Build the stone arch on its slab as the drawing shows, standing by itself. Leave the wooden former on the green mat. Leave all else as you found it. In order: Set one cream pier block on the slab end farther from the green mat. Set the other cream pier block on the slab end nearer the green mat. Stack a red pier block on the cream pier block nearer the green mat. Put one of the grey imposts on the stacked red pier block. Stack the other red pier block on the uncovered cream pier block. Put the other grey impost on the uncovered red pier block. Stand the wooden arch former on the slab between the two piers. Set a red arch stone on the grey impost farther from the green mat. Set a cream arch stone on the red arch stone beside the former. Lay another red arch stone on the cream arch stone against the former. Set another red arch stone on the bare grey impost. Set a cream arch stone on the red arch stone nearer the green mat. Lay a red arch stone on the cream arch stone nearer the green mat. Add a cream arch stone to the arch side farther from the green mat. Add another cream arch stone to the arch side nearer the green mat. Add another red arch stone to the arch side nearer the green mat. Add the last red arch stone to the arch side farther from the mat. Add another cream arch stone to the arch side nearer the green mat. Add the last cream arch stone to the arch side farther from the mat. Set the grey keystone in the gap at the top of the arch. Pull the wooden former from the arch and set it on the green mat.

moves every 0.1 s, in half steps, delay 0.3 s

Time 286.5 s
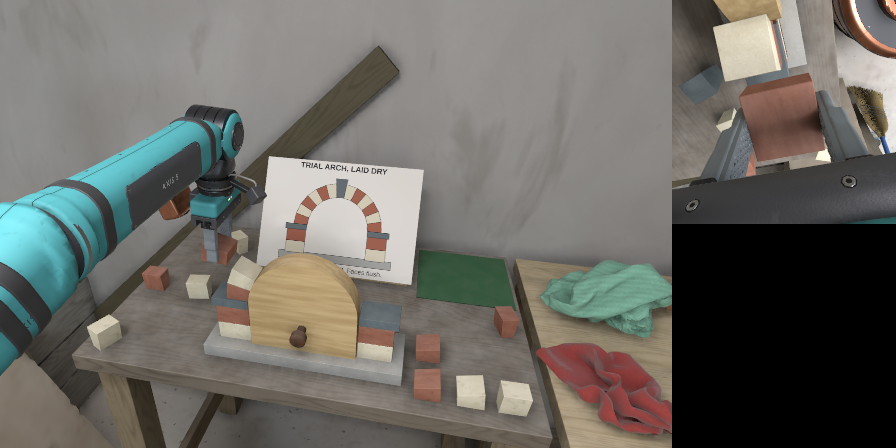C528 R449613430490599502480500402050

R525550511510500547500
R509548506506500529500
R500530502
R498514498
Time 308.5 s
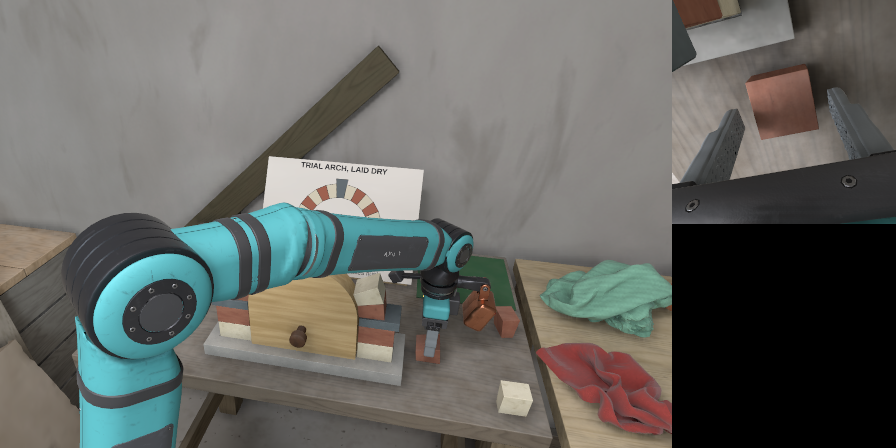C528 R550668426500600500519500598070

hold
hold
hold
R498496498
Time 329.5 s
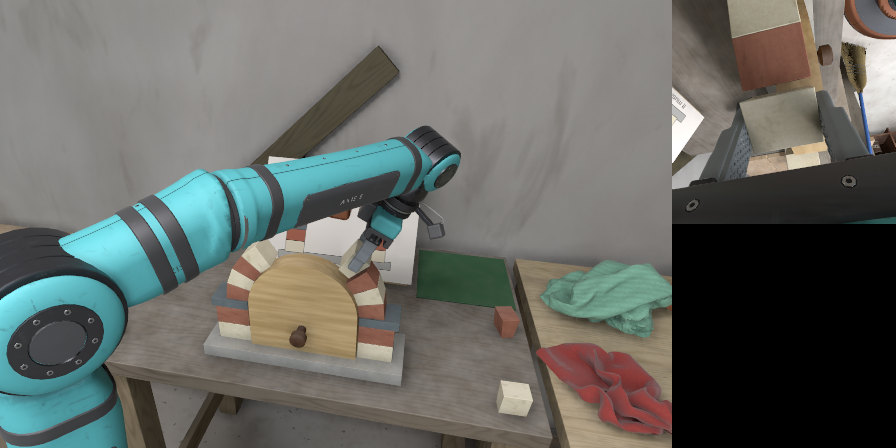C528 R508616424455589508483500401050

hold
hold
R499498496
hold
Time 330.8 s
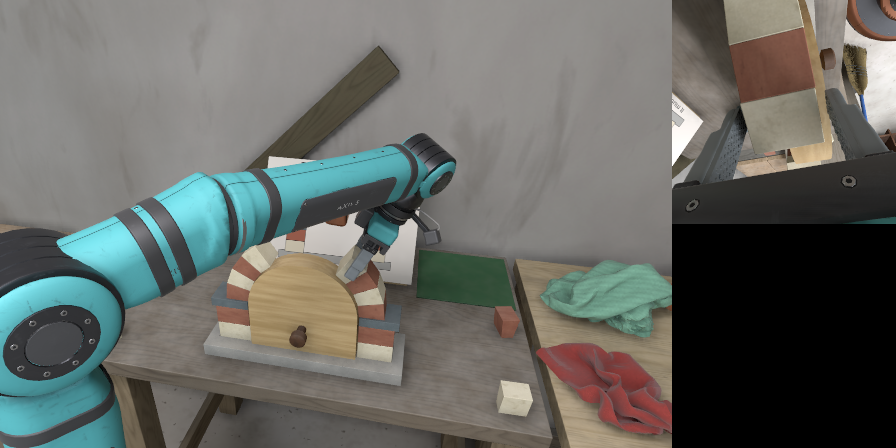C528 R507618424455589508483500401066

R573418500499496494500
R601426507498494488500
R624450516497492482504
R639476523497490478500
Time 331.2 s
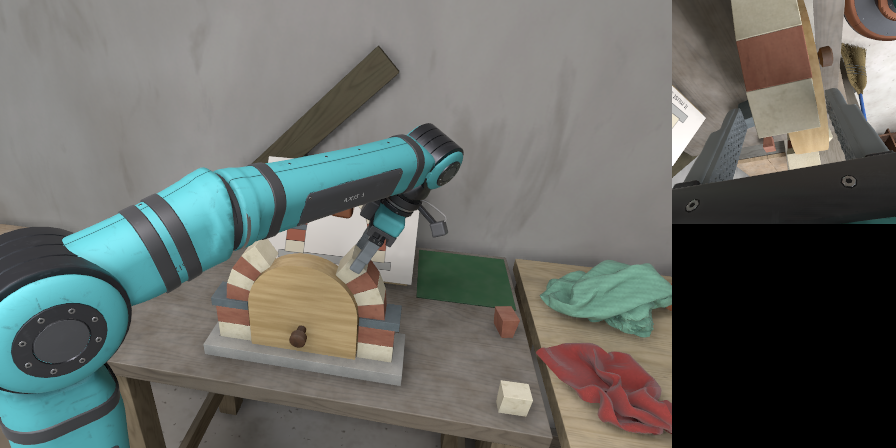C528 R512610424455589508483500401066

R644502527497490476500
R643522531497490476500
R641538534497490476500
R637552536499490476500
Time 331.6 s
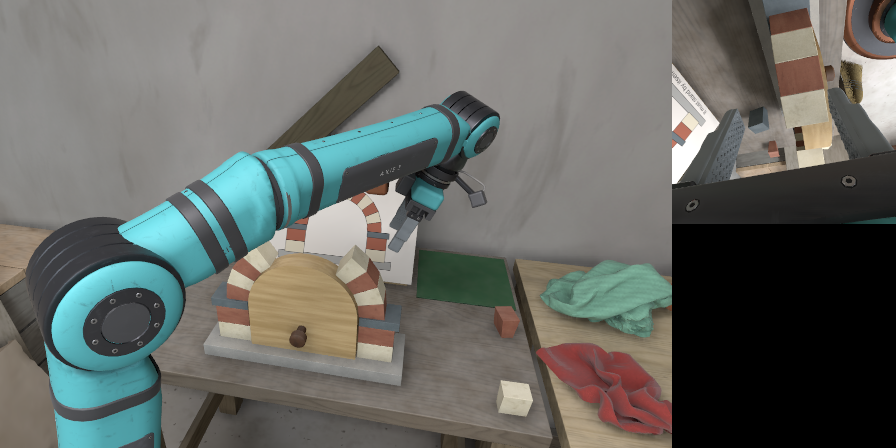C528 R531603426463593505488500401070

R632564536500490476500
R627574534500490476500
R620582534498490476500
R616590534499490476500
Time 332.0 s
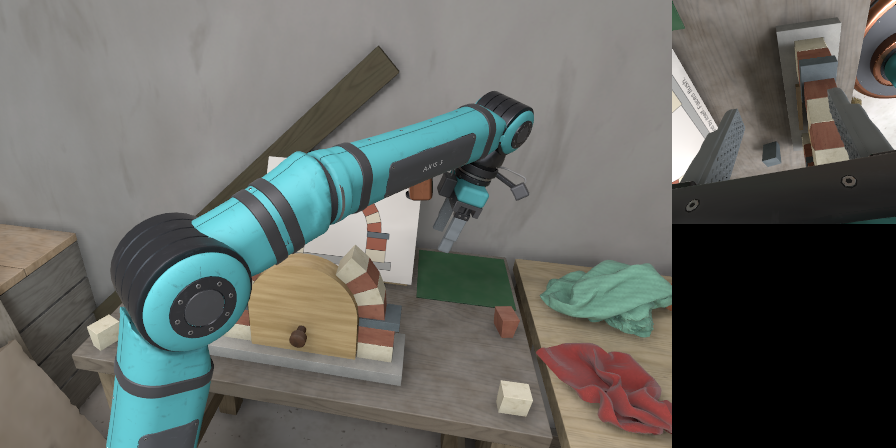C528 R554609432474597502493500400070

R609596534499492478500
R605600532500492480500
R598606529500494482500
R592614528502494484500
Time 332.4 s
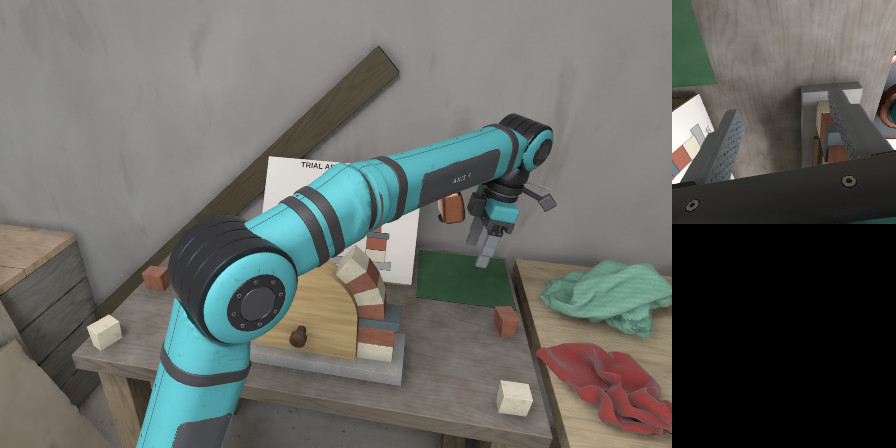C528 R573622438486599500498500400070

R578616524502494486500
R562616519502496488500
R542600513
R524576507500498494500
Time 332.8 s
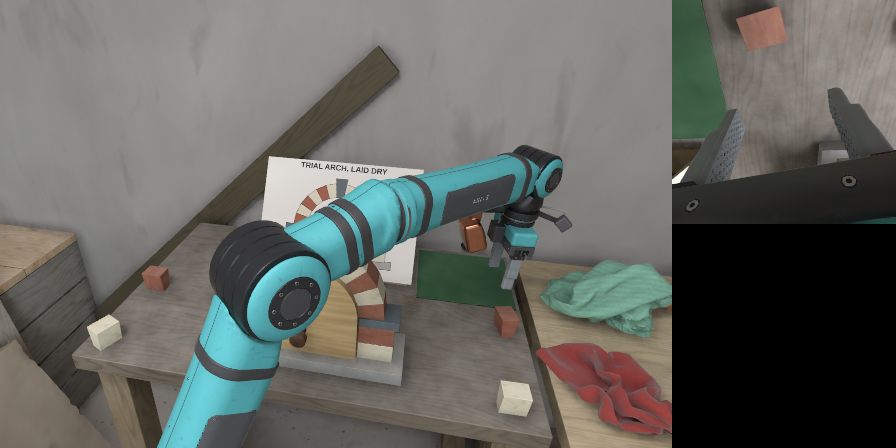C528 R589640443495600500502500400070

R510548502
hold
hold
hold
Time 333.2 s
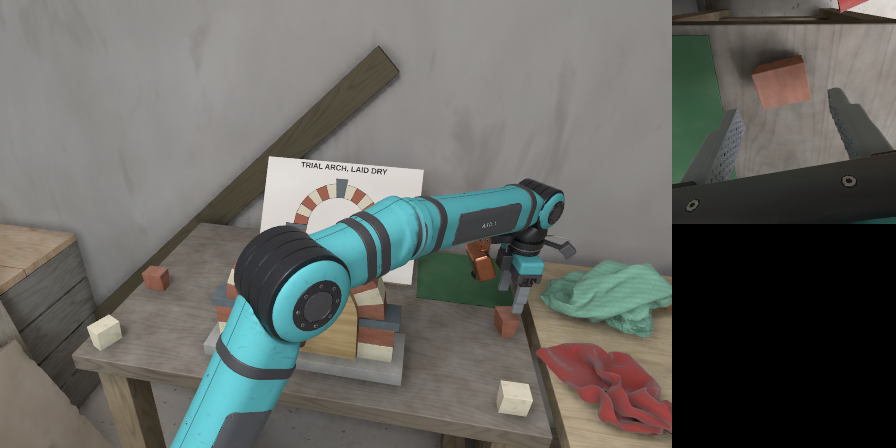C528 R596655445499600500503500400070

hold
hold
hold
hold
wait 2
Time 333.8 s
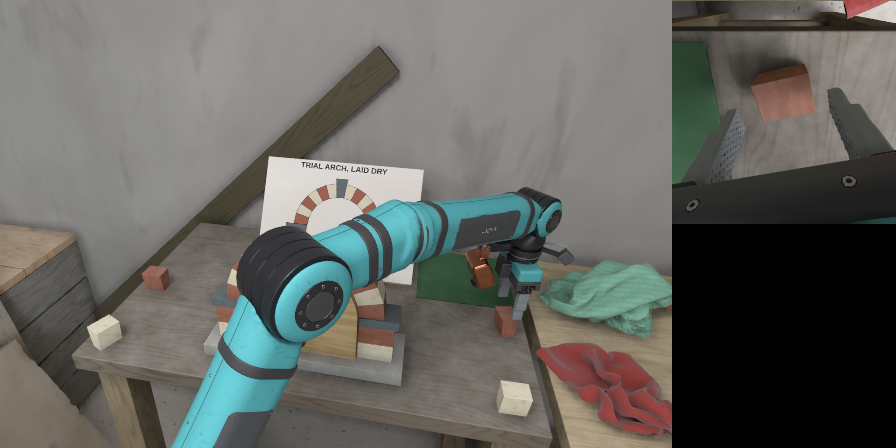C528 R596658445500600500504500400070

R498512500
R498530500500498500500
R498544498
R498548498
R498540498
R498532498
R498522498
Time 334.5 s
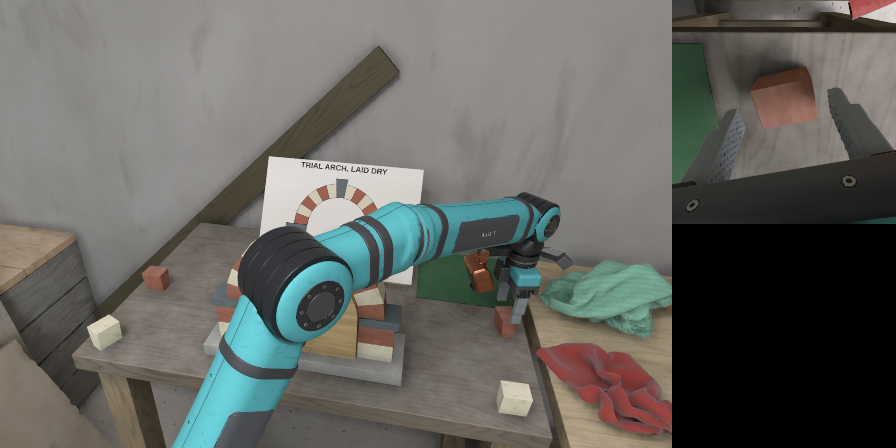C528 R596663445500600500504500400070

R498512498
R498506498
hold
hold
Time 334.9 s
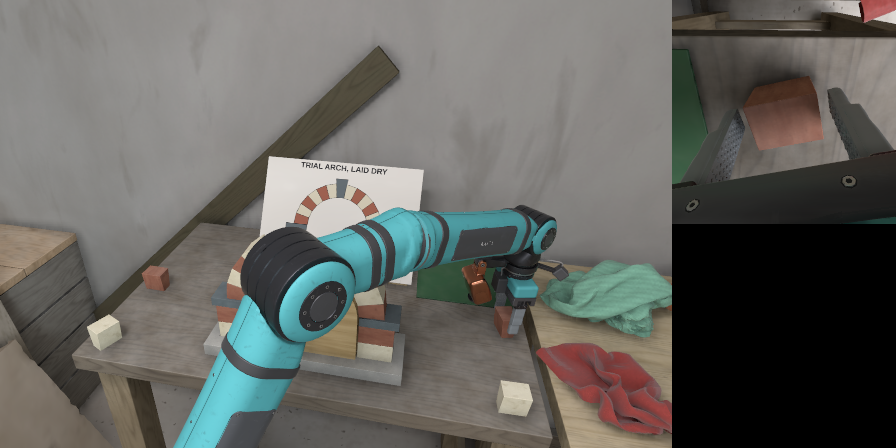C528 R596668445500600500504500400070

R498496498500500500471
R498496498
hold
hold
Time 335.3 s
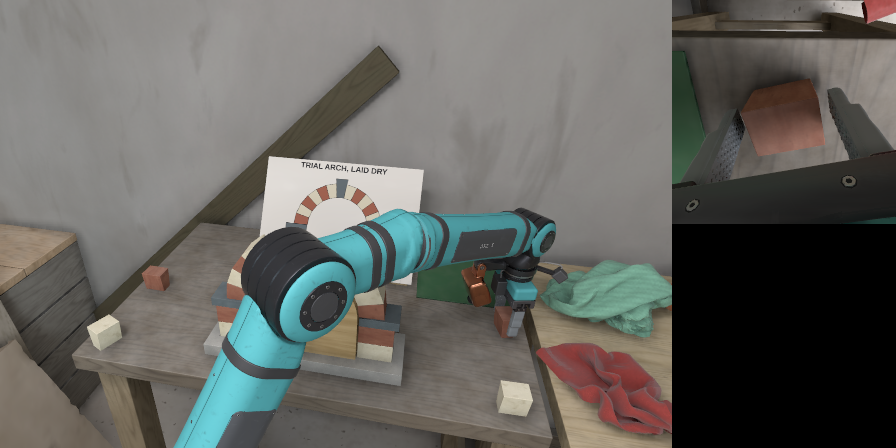C528 R596669445500600500504500400070

R498494498
R498480498
R496460498
R486424495
R472394493500502500500
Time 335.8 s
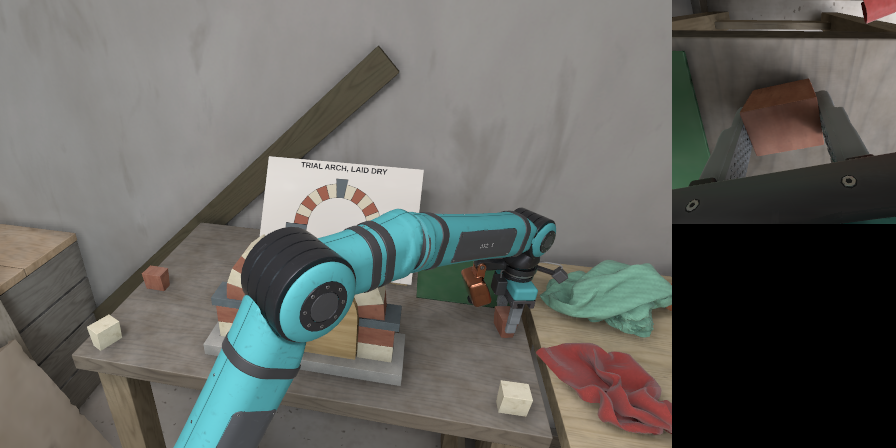C528 R596669445500600500504500400050

R452374488500506500500
R437368485500508500500
R423372483500508500500
R414376480500508500500
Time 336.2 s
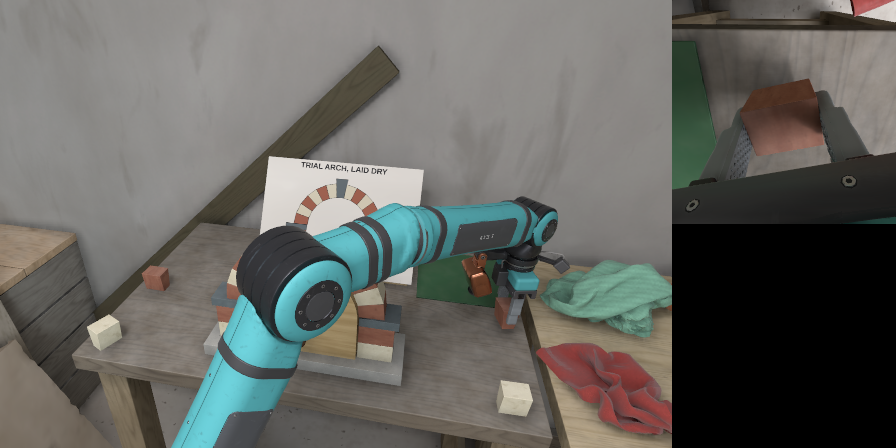C528 R594658445500600500504500400050

R406380477500506502500
R402384476500506502500
R396388477502506502500
R394392476500506504500
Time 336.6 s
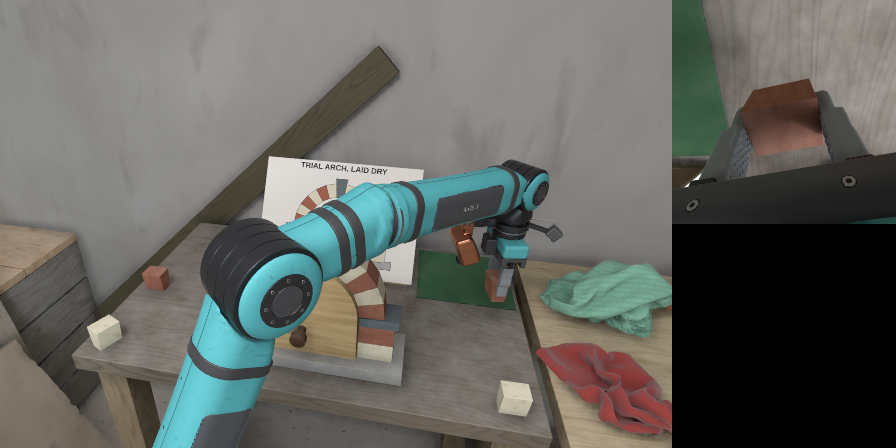C528 R582638442500600500499500400050

R389396475500506504500
R385398474500504506500
R381404473500504508500
R376410472501504512500
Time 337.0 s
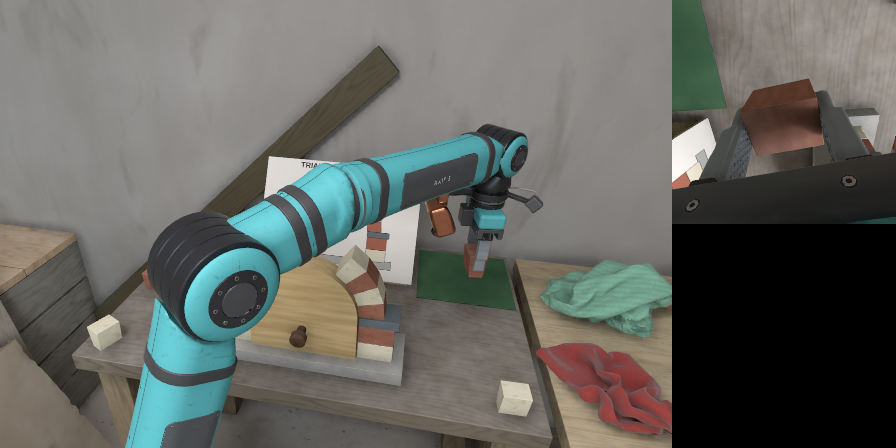C528 R566621439499600500496500400050

R370420471501506516500
R364430470501506520500
R357444468502508528500
R351460466505508534500
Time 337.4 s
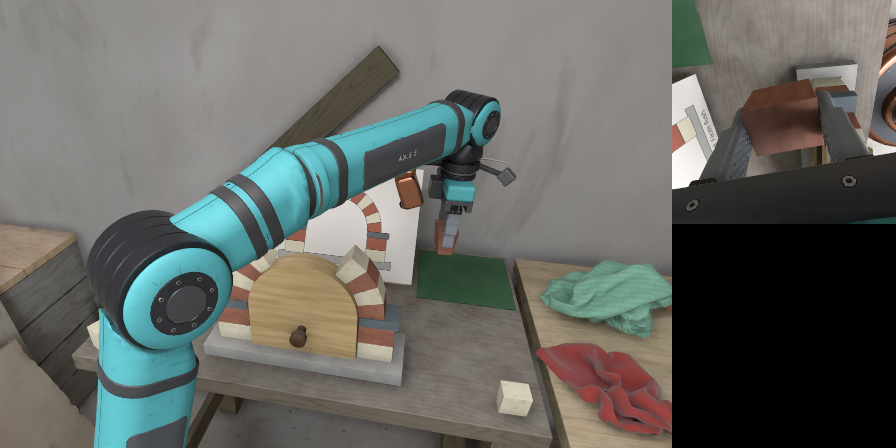C528 R547606435494600500494500400050

R348484465506510542500
R350508465507510546500
R366536469505510546500
R390554476505508540500
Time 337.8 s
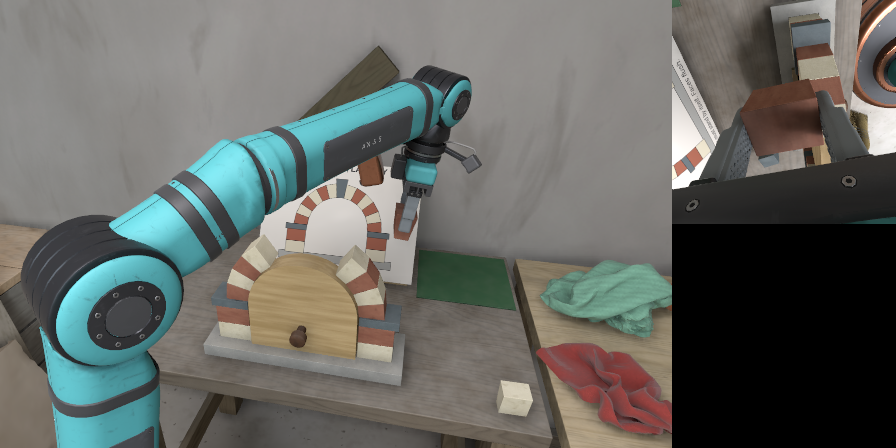C528 R524598430480598502489500401050

R427558484504506528500
R458550490502504516500
R481530495501502508500
hold
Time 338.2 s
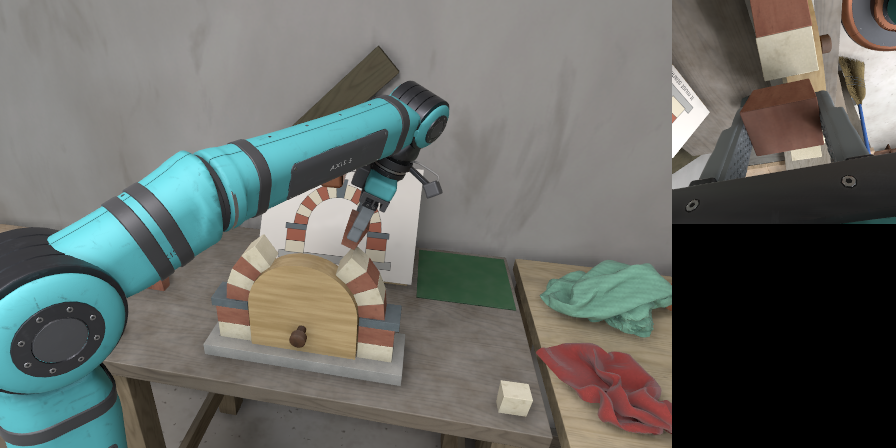C528 R504603426459591507484500401050

hold
hold
hold
R496508499
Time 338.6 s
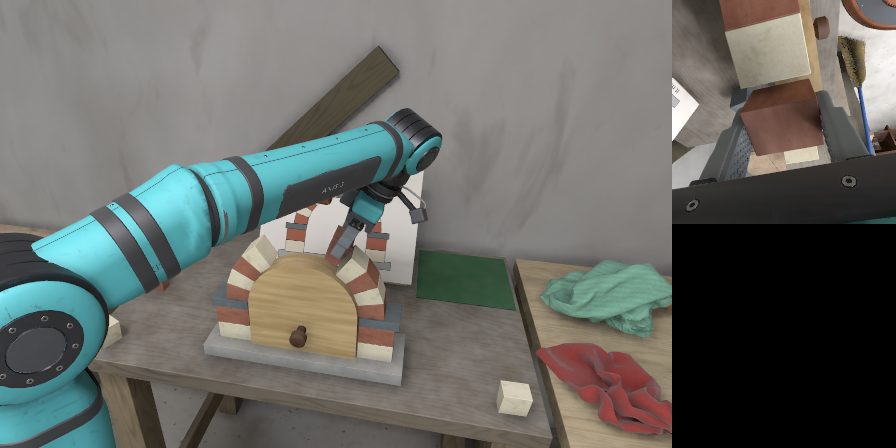C528 R500609425454589508483500401050

R494516499
R494522499
R495520497
R497514496
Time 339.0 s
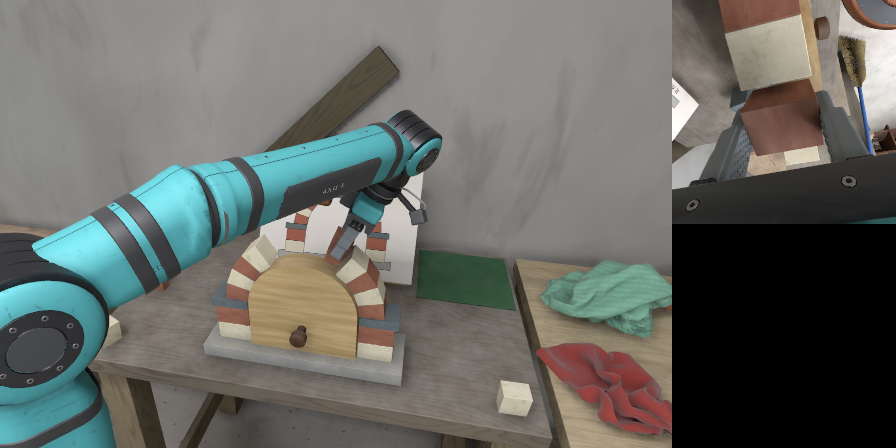C528 R500610425454588508483500401050

R499508496
hold
R500500498498500500500
hold
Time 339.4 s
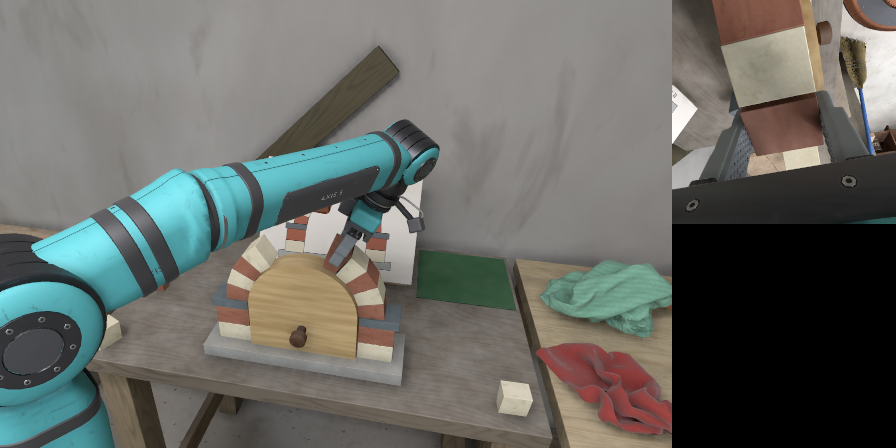C528 R500613425454588508483500401050

R500498498
hold
hold
R498498498502500500516
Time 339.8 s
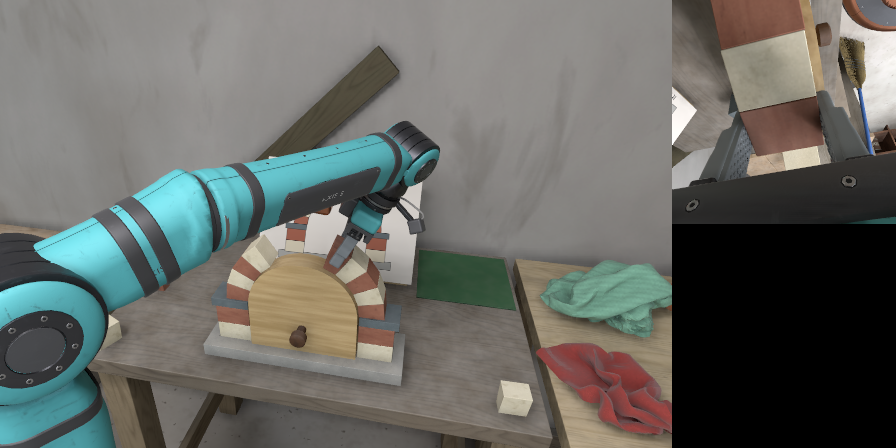C528 R500614425454588507483499401050

hold
hold
R498498498500500500500
R504490497
R511474496
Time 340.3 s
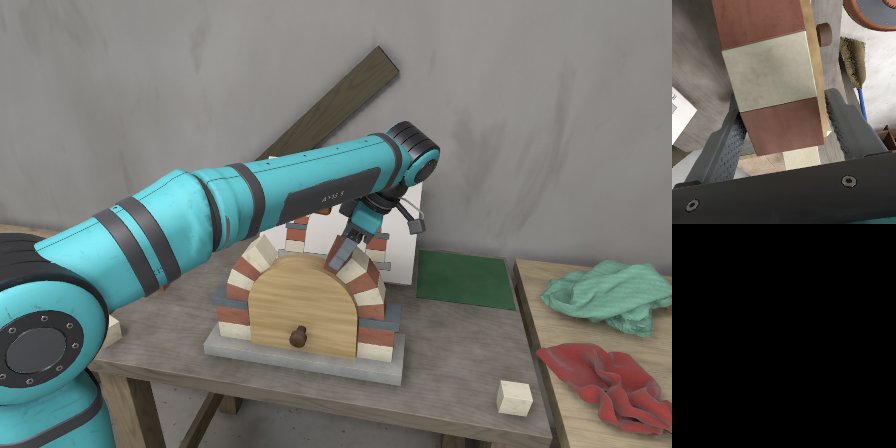C528 R500614425454588508483500401066

R520450497500508500500
R528424499500520500500
R520410509499540496500
R497414523499560494500
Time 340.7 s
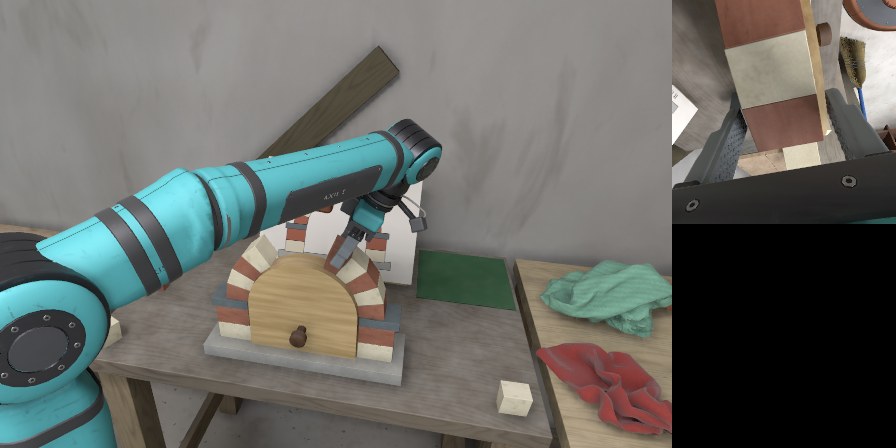C528 R502611425454588508482499402066

R459432540495572491504
R420458554493576487500
R394484565491570486500
R376504565491560485500
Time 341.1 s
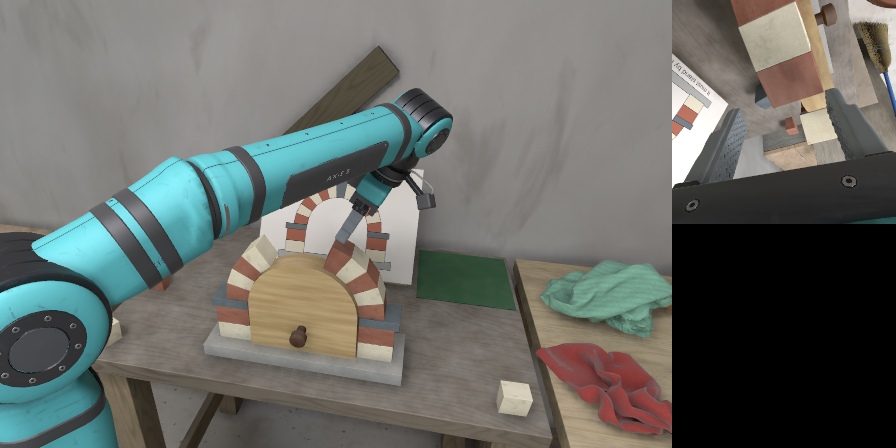C528 R503598428460590518457499410067

R370520564489550486500
R367528562489542485500
R366534562490536487500
R364540561489534488500
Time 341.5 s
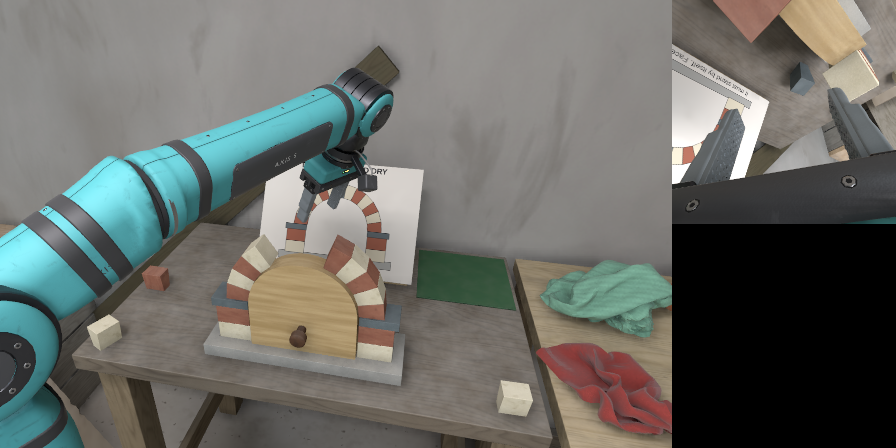C528 R485597439475594524428498431070

R365544558489532491500
R366546556489530492500
R366548555488530493500
R367552555487530495500
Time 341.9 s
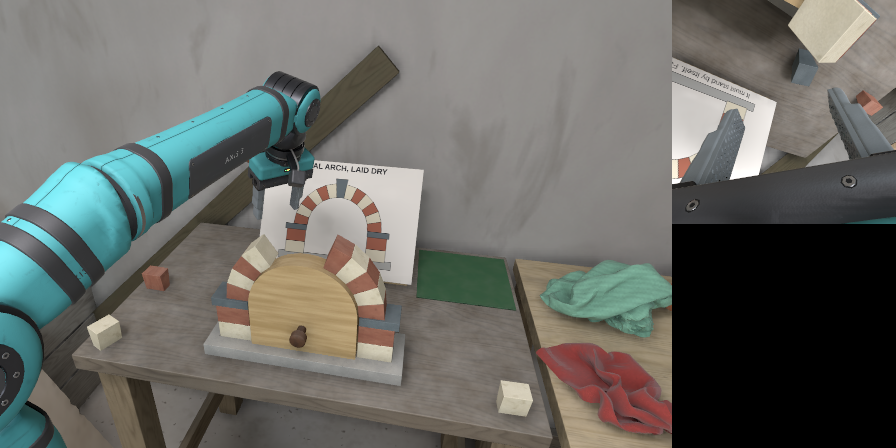C528 R464603449486597521415500447070

R366554555487530495500
R367558553486530496500
R368562552488532497500
R371564551489534496500
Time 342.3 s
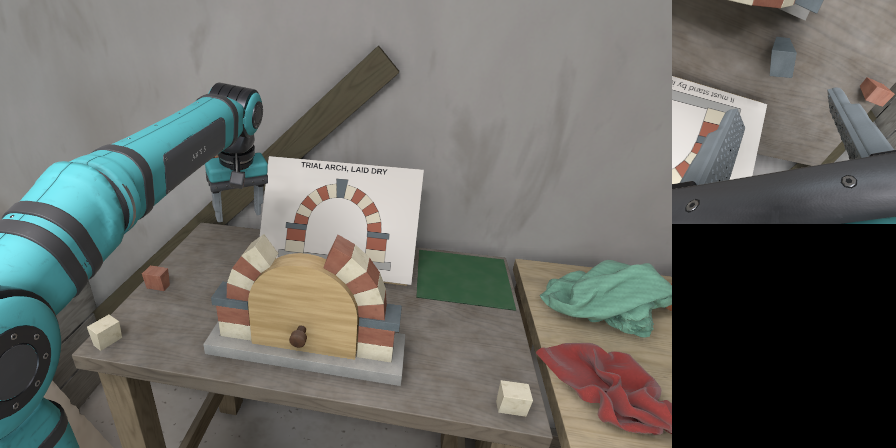C528 R444611458493599516408500462070

R371568550489534496500
R371570549488536499500
R374576547490536500500
R377580545492538501500
